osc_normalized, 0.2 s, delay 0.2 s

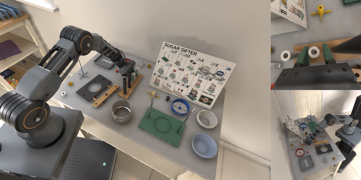R 532 -305 55, -23 -68 -69, -95 31 1, 40. Base. Camera -121 -384 741, 62 6 -78, 15 -99 5

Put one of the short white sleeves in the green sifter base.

[-0.001, 0.000, -0.002, 0.000, 0.000, 0.000, 0.99, 0.000, 0.000, 0.000]
